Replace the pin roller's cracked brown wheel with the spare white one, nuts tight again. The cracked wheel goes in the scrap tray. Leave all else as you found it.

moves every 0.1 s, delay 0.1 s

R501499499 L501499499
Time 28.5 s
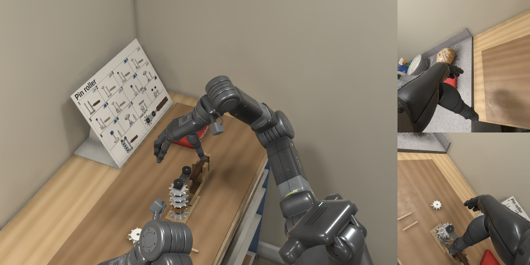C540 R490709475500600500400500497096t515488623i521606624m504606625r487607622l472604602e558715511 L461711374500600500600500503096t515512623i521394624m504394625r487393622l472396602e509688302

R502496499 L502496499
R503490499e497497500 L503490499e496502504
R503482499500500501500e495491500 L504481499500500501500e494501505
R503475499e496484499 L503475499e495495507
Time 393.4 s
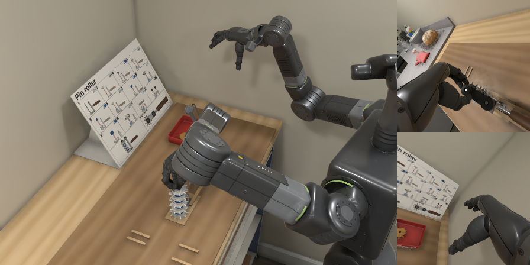C540 R523694583470592524427462557096t515488623i521606624m504606625r487607622l472604602e595726561 L487737480500600500591500542020t515471624i524436625m506437624r491460559l479460554e502659418

L501499499501555500500
L501499499501555500500
L501499499501555500500i499507498m500505498r500499499l500499499
L501499500501551501500
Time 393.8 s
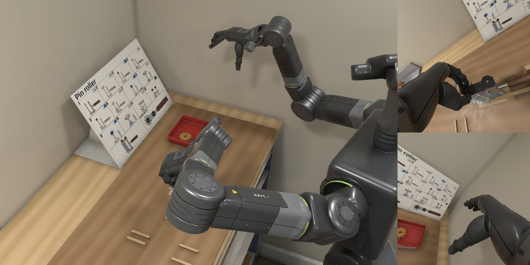C540 R523694582470592524427462557096t515488623i521606624m504606625r487607622l472604602e595726561 L487738480501600500594499466020t515471624i524436625m506437625r490459558l479460552e500668395

L500499500501546500500e506517468
L500499500500542500500r500499499l500499499
L500499500500541500500
L501499500501539500500e498522492
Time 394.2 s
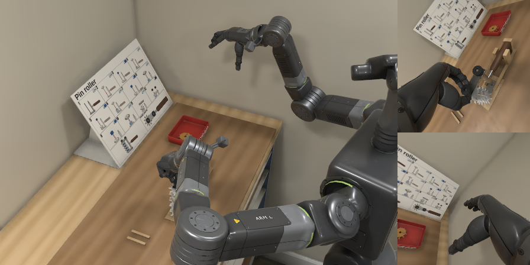C540 R523694582470592524427462557096t515488623i521606624m504606625r487607622l472604602e595726561 L487738480500600500552500415020t515471624i524436625m506437625r490458557l478459552e502675381

L500499500501540499500e495526497
L500499500500542499500
L501499500500544499500
L501499500500548500500
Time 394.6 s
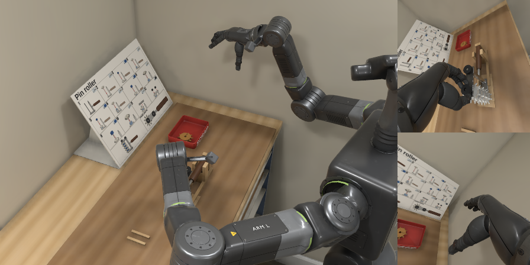C540 R523694582470592524427462557096t515488623i521606624m504606625r487607622l472604602e595726561 L487738480500600500498500400020t515470624i524435625m506436625r490458556l478458551e501684380

L501499500500552500500
L501499500500555500500
L501499500500555499500e488503549
L501499500499556499500
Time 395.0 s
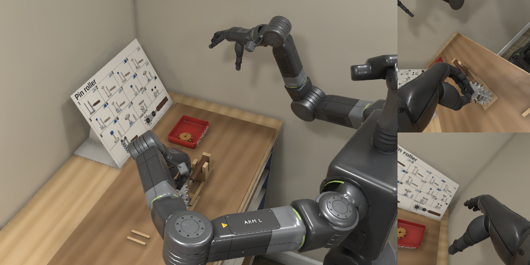C540 R523694582470592524427462557096t515488623i521606624m504606625r487607622l472604602e595726561 L487738480499600500434500425020t515470624i524435625m506436625r490458556l478458551e496688392

L502499500499555500500
L502499500499549500500e498500546
L502499500500541500500
L502499500500526501500
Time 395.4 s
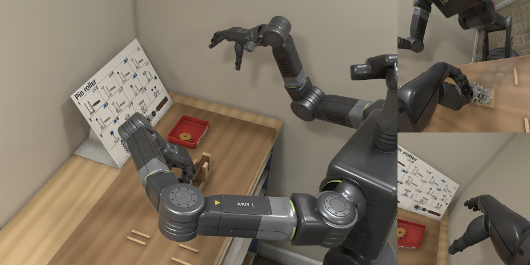C540 R523694583470592524427462557096t515488623i521606624m504606625r487607622l472604602e595726561 L487738480500600501400500491020t515470624i524435625m506436625r490458556l478458551e493688412

hold
hold
L501499499499500500500
hold
